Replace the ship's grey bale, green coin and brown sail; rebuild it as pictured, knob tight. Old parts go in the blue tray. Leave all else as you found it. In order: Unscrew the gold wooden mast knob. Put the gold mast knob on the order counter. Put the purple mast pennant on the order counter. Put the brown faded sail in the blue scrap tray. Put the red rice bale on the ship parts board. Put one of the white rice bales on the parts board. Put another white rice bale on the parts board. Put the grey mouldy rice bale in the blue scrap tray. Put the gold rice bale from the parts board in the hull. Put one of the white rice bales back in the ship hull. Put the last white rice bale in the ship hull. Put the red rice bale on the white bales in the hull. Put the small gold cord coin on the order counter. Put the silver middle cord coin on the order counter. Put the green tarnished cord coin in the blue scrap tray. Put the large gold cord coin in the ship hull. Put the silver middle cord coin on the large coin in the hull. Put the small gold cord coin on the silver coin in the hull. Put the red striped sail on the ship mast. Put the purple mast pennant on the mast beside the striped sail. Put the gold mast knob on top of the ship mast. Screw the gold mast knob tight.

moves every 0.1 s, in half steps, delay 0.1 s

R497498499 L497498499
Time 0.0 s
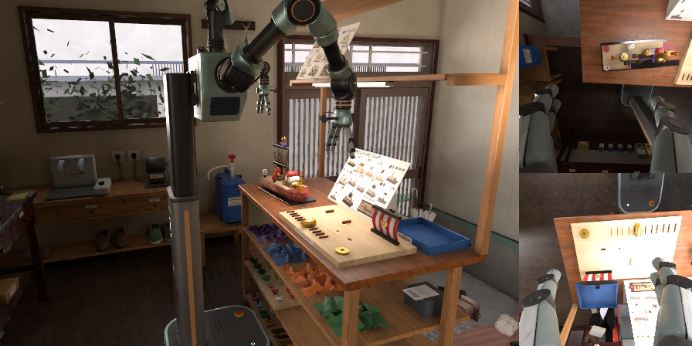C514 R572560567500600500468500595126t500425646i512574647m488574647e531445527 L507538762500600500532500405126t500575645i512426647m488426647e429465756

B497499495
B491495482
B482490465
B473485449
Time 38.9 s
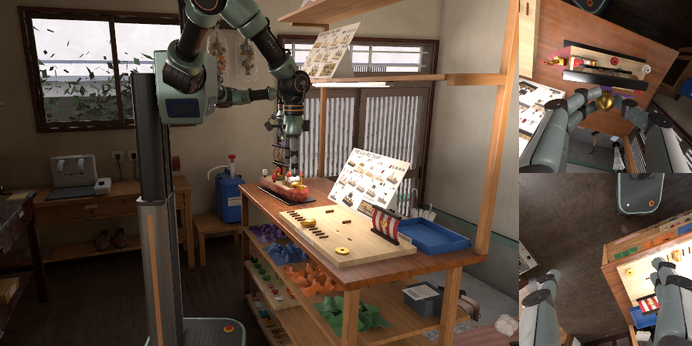C514 R524560509500600500502500600126t500425646i512574647m488574647e472445486 L532571733500600500426500567017t500519645i512487646m488483646e452518736

L495496497500382500500
L494496496500382500500
L496496495500382500500
L497496497500382500500
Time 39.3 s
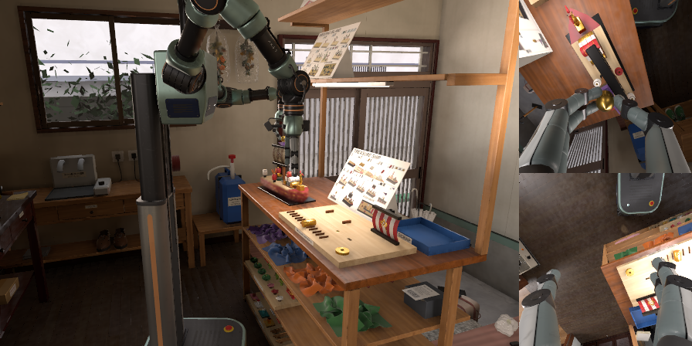C514 R524560509500600500502500600126t500425646i512574647m488574647e472445486 L532571732500600500401500489016t500519645i512487646m488484647e452518736

L497498497500384500500
L497498497500382500500
L497496497500384500500
L499496498500382500500
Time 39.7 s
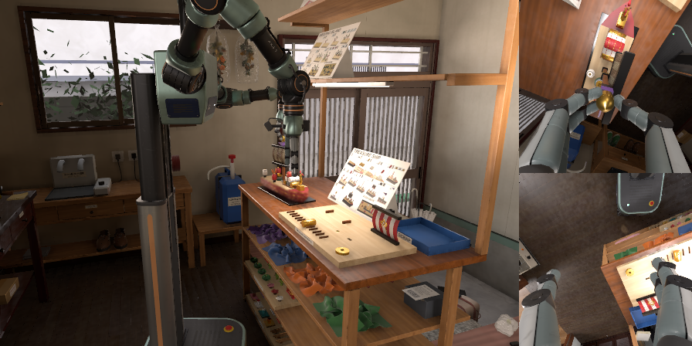C514 R524560509500600500502500600126t500425646i512574647m488574647e472445486 L532571732500600500442500418016t500519645i512488646m488484647e453519736

L499498498500384500500
L499498498500384500500
L497498499500382500500t500488496i500507498m500510496
L498498501502384499500
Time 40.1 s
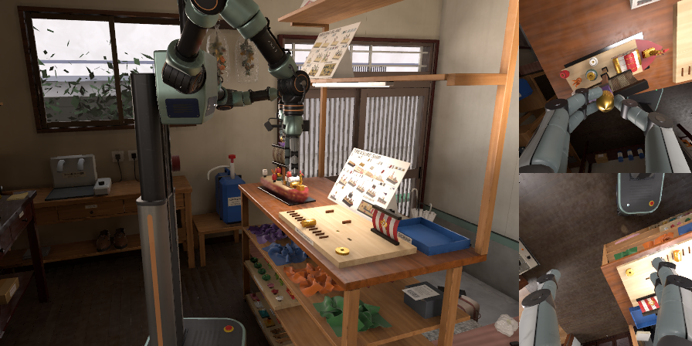C514 R524560509500600500502500600126t500425646i512574647m488574647e472445486 L532571732499600500523500403016t500519645i512488646m488484647e453520735

L498498501502382499500
L498498501500394500500
L498498501500406500500
L498496501500436500500
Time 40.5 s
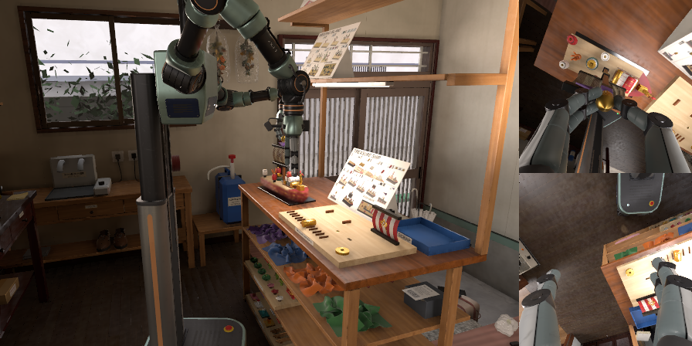C514 R524560509500600500502500600126t500425646i512574647m488574647e472445486 L533571732499600500586501449016t500519645i512487646m488484647e454521735

L497492499500470500500
L497486499
L497480499
L496480499
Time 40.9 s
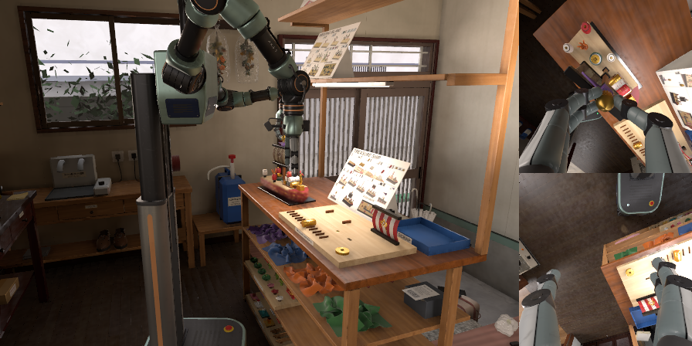C514 R524560509500600500502500600126t500425646i512574647m488574647e472445486 L533569732499600500595501468016t500519645i512487646m488484647e454520735

L496486499
hold
L497496499
hold
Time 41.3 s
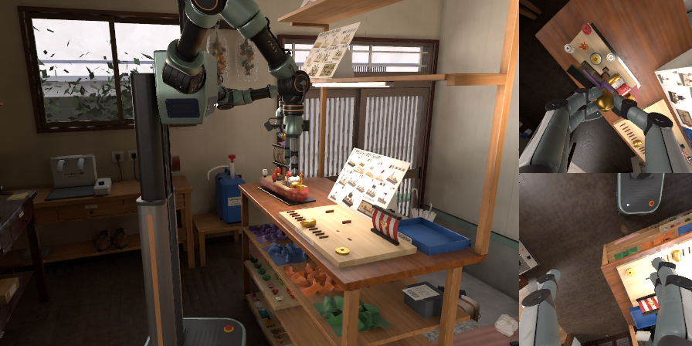C514 R524560509500600500502500600126t500425646i512574647m488574647e472445486 L533567732499600500595501468016t500519645i512487646m488484647e454519735

hold
L494498502500502500500
L489496523494512502500
L480496547489524504500
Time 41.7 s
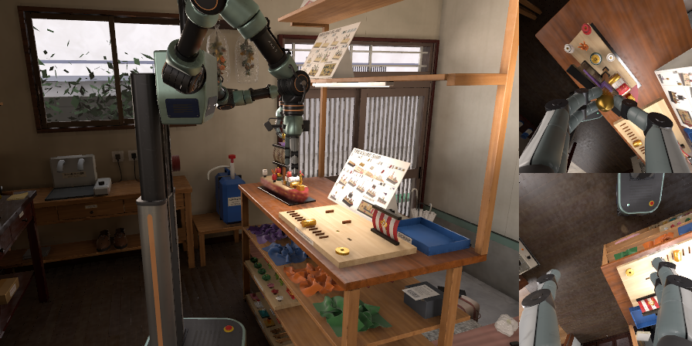C514 R524560509500600500502500600126t500425646i512574647m488574647e472445486 L533567733499600500594501467016t500519645i512487646m488484647e454518736

L469504572484534503500
L458518588484540503500
L450536589486542503500
L447552579487542500500
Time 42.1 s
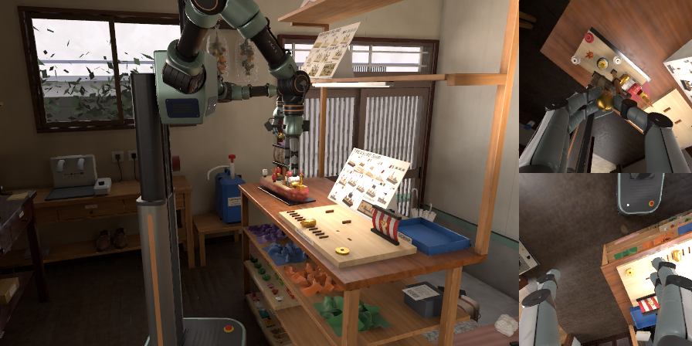C514 R524560509500600500502500600126t500425646i512574647m488574647e472445486 L526570748495599490583499445016t500519645i512487646m488484647e451509738

L445566567489542498500
L443576555491542497500
L443584543494542496500
L446588533496540493500
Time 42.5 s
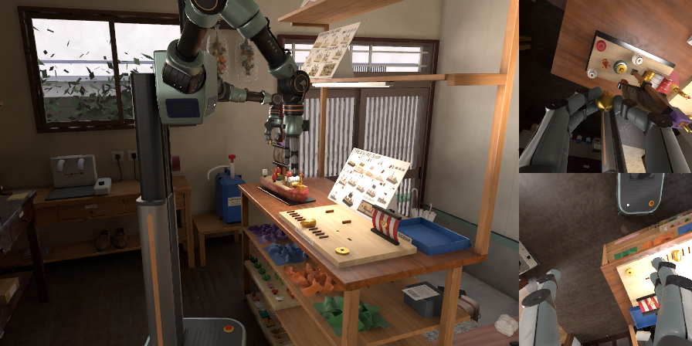C514 R524560509500600500502500600126t500425646i512574647m488574647e472445486 L515585762492598483563492423016t500519645i512487646m488484647e449513738

L446590527499540492500
L444594523501540491500
L446594520503540491500
L449594519505540490500
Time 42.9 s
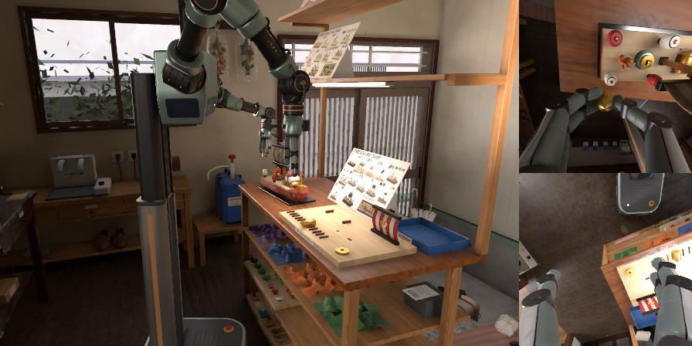C514 R524560509500600500502500600126t500425646i512574647m488574647e472445486 L504605768493598484538488408016t500519645i512487646m488484647e445521736

L451596517509542490500
L451594517511542490500
L451594519515542489500
L455592522517542488500
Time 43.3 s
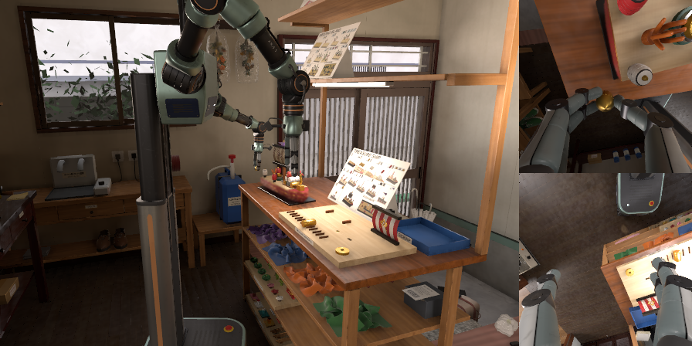C514 R524560509500600500502500600126t500425646i512574647m488574647e472445486 L494625772496600491508492401016t500519645i512487646m488484647e442531731

L469584515514530491500
L485570507509516495500
L496550501
L500534500502502499500
